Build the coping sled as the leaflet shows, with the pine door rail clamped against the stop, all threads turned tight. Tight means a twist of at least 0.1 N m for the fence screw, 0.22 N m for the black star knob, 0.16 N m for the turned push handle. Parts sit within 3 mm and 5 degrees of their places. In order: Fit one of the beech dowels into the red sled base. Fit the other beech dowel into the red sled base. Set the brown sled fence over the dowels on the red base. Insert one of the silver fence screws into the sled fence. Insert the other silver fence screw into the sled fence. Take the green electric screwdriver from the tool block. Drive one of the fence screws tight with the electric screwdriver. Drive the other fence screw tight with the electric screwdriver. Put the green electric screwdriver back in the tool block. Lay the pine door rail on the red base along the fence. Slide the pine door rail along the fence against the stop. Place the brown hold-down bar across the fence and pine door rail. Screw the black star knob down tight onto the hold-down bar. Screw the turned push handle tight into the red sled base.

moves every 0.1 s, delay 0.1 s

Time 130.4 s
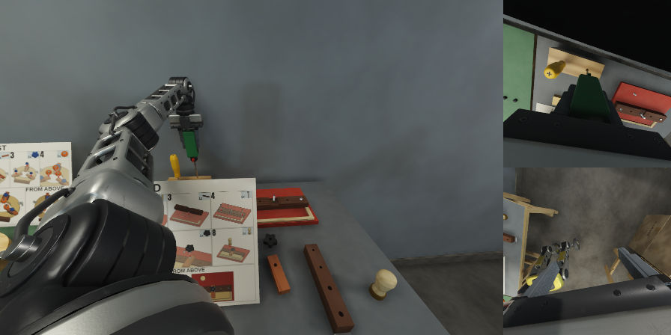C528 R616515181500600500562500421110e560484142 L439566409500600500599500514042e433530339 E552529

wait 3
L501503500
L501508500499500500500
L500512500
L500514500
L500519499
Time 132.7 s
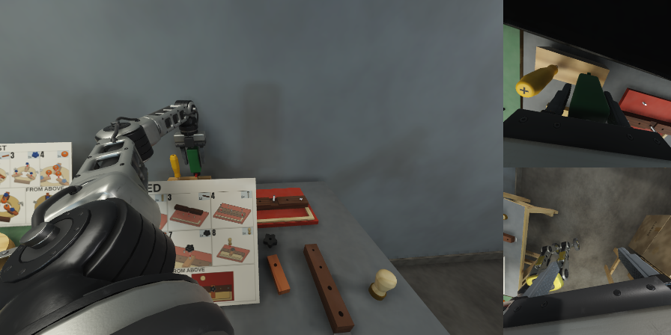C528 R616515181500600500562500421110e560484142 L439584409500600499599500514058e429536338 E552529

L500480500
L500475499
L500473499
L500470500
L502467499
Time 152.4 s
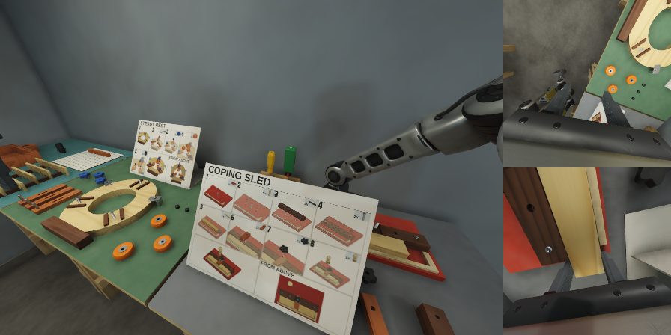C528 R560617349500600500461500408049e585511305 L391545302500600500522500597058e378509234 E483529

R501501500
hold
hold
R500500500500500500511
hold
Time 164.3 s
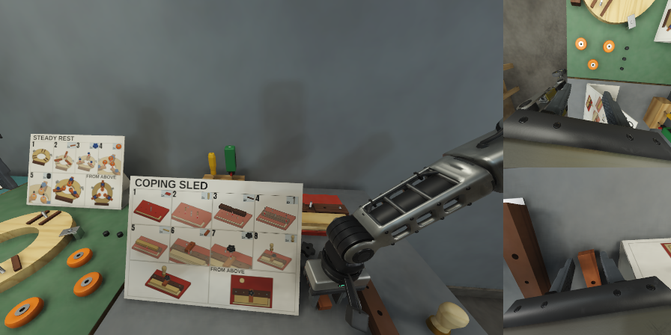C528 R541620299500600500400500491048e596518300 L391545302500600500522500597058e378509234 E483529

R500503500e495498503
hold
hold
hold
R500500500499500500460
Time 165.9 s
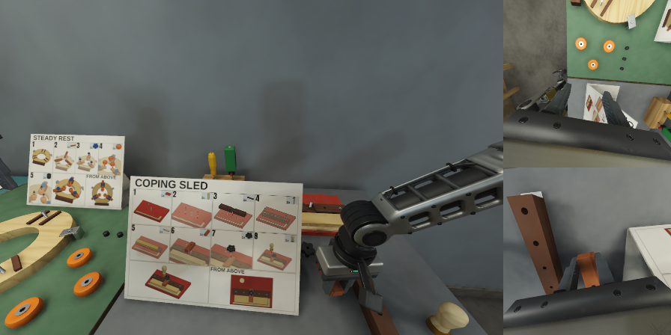C528 R548611303500600500400500495029e605514289 L391545302500600500522500597058e378509234 E483529

R507483546500503499500
R506483547500503500500
R505484547500504500500
R504487547500504500500
R502490548501503500500
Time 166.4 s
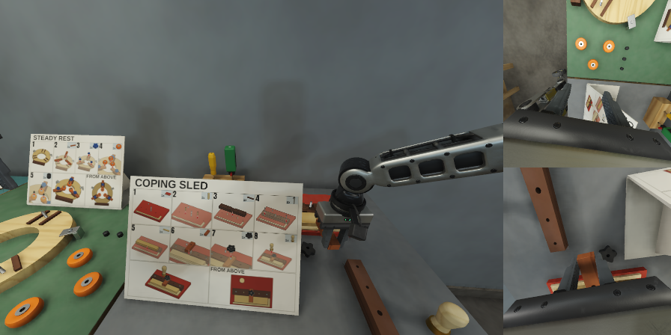C528 R552601326500600499400500502029e603511290 L391545302500600500522500597058e378509234 E483529

R502493549501502500500
R500497549500502500500
R499501547500502500500
R499507535501502500500
R500512521
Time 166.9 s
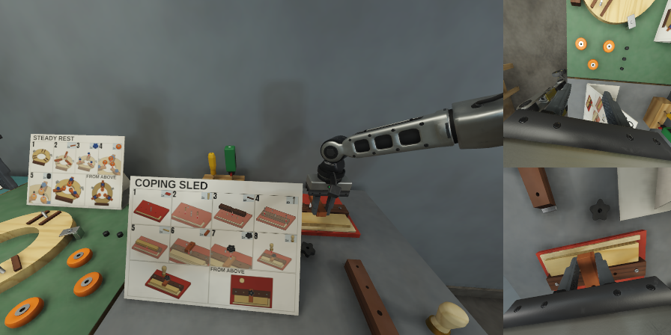C528 R553599352500600498400500506029e592511301 L391545302500600500522500597058e378509234 E483529

R501509509
hold
R500500500
hold
hold
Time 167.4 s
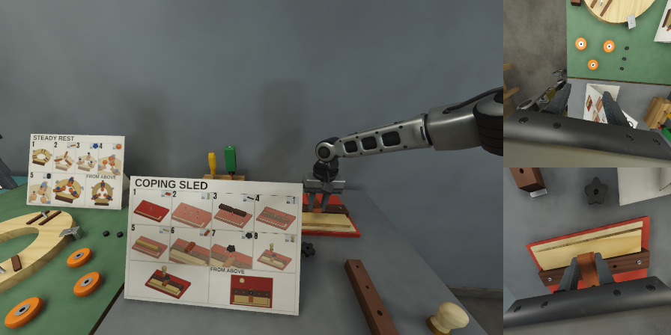C528 R553602358500600500400500507029e588514304 L391545302500600500522500597058e378509234 E483529

R499502500500501500500
R499504500499501500500
R499505500
R500505500
R500505500
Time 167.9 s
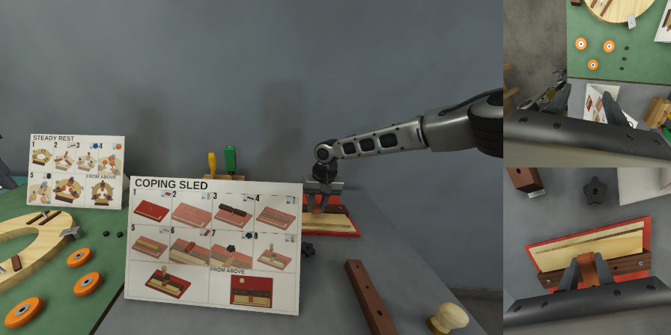C528 R553604357500600499400500508029e588515305 L391545302500600500522500597058e378509234 E483529

R500505500
R500505500
R500505500
R500505500
R500505500
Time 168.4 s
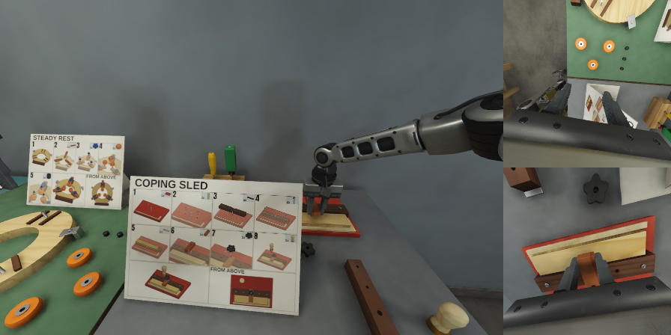C528 R553607358500600499400500508029e587516306 L391545302500600500522500597058e378509234 E483529

R500505500
R500505500
R500505500
R500505500
R500505500
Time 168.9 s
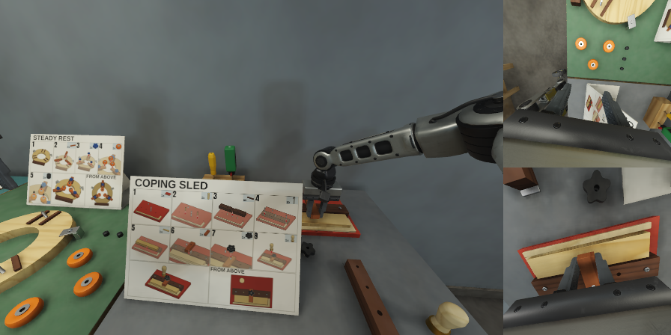C528 R553609357500600499400500508029e587517307 L391545302500600500522500597058e378509234 E483529

R500505500
R500505500
R500505500
hold
R500502499
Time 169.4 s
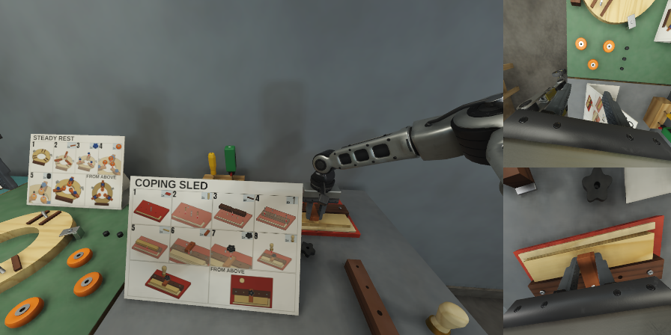C528 R553612358500600499400500508029e587518307 L391545302500600500522500597058e378509234 E483529

hold
hold
R500500500500500500500
hold
hold
hold
R500500500500500500516
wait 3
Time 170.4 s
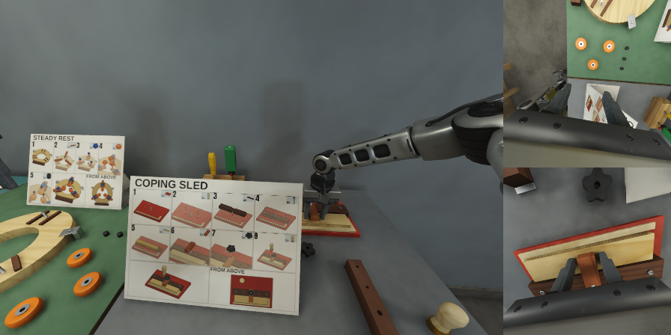C528 R553612358500600499400500508045e587518307 L391545302500600500522500597058e378509234 E483529

R500497500
R500488500
R499480497499503500503
R497478492499508500500
R495483487500513499500
R495492484500516499500
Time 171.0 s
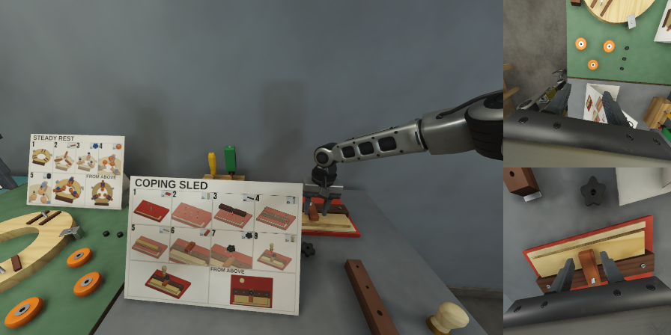C528 R552605356500600499401500514048e588515305 L391545302500600500522500597058e378509234 E483529

R494499482500518500504
R494502482500518500500
R494503482500518500503
R494502482500518500500
R494502482500519500500
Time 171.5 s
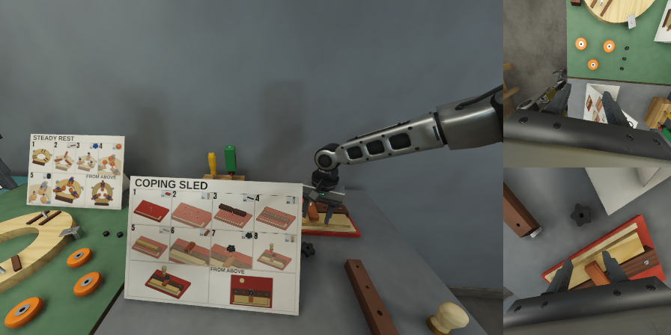C528 R549603347500600499410500544055e590510302 L391545302500600500522500597058e378509234 E483529

R494502482500519500500
R493504482500518500505e495490498
R492509481500517500500
R492514483500515500500
R493521487500509500500
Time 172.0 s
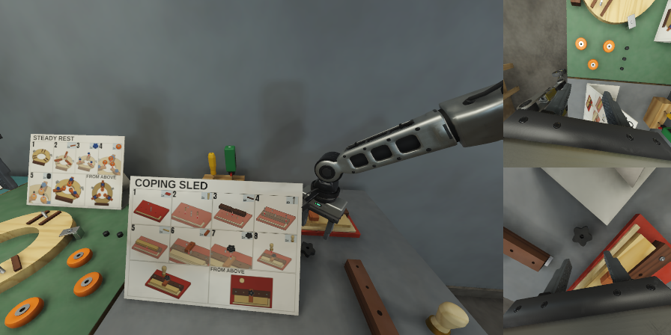C528 R545606337500600500430500572060e588506301 L391545302500600500522500597058e378509234 E483529

R495522493
R497513497
hold
hold
R498506498500500500500e500506503
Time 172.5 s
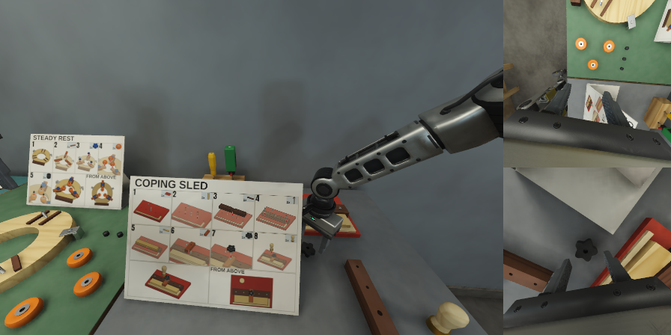C528 R543613333500600500436500577060e584507304 L391545302500600500522500597058e378509234 E483529

R496513497500501500500e500512506
R495517496e497513508
R494515496500501500500
R496509497
hold
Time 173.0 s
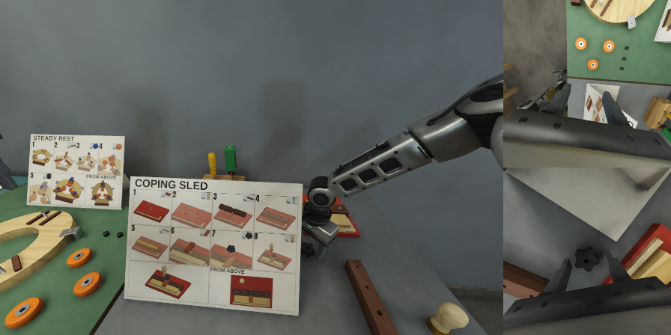C528 R541620332500600500437500578060e583512307 L391545302500600500522500597058e378509234 E483529

hold
R500500500500500500460
R500500500500500500460
R500500500500500500460
R500500500500500500490
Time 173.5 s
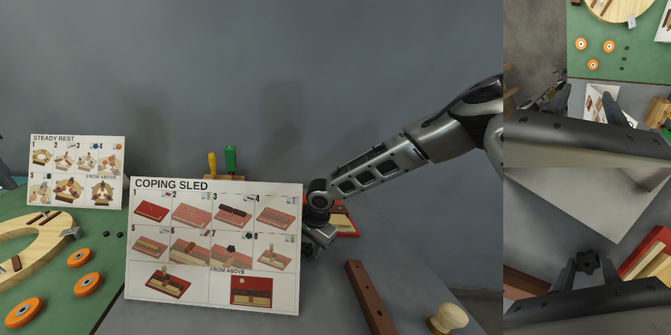C528 R540620332500600500437500578043e583512307 L391545302500600500522500597058e378509234 E483529

R500500500500500500490
R500500500500500500490
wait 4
R504489503
R509477507
R514465513500499500500
R516461517500496500500
R514467521500490500500
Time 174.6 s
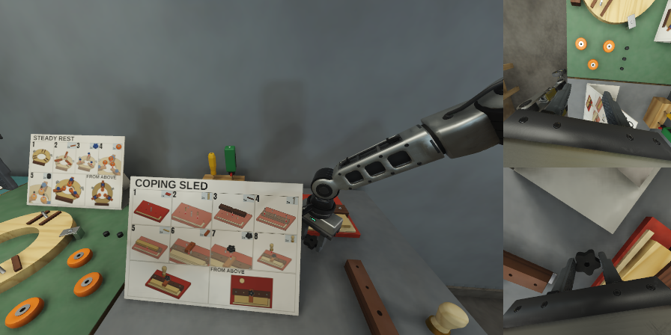C528 R544612335500600500437500578043e588509303 L391545302500600500522500597058e378509234 E483529

R510478522500485500500
R507486522500483499500
R505490521500482500500
R505491521500482500500
R505492521500483500500
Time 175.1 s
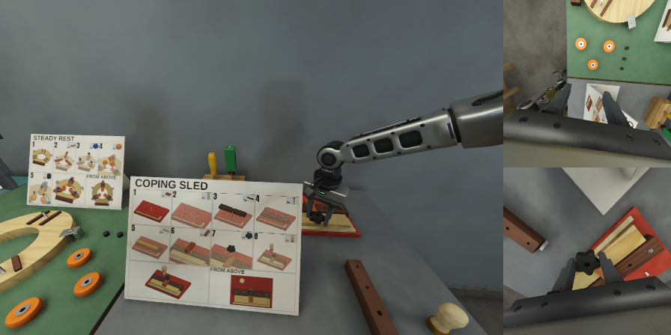C528 R549600346500600500419500558043e592509300 L391545302500600500522500597058e378509234 E483529

R504493521501483500500
R504495520501482500500
R504496521500482500500
R503498521500482500500
R503500521500482500500
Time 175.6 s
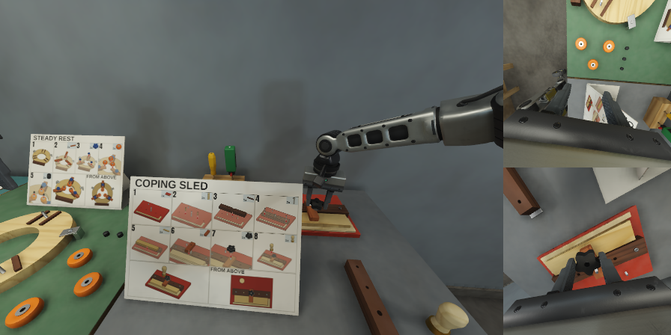C528 R552596357500600500404500529043e590512303 L391545302500600500522500597058e378509234 E483529

R503501521501482500500
R503502521501482500500
R502503520500483500500
R502508516500487500500
R501513510500492500500
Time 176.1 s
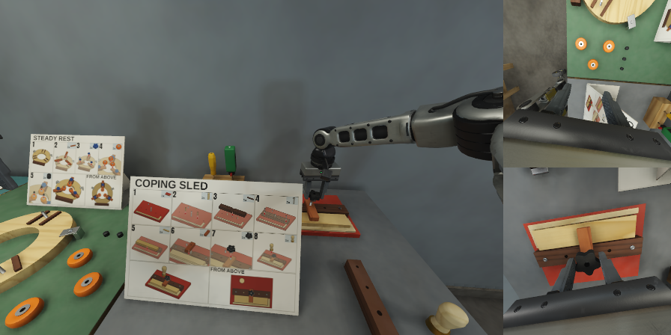C528 R553597368500600500400500496043e584517308 L391545302500600500522500597058e378509234 E483529

R501510505501496500500
hold
hold
R500500500
R500502500
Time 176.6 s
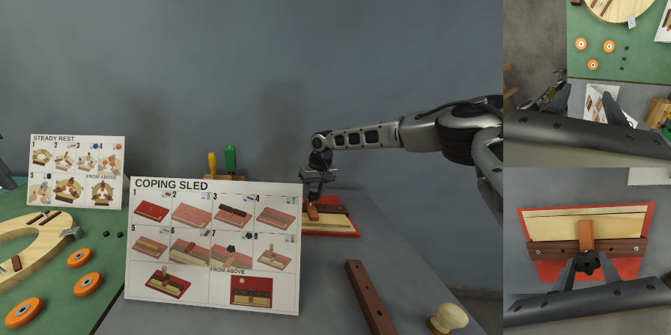C528 R554600371500600500401500488043e583520310 L391545302500600500522500597058e378509234 E483529

R500504500
R500505500
R500506501e495499502
R500505501e494497502
R500505501e495498502
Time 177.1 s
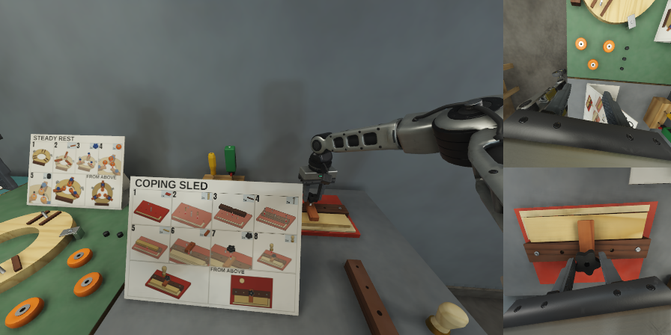C528 R554603371500600500401500489043e582520310 L391545302500600500522500597058e378509234 E483529

R500505501500500500500
R500505501
hold
R500502501
hold
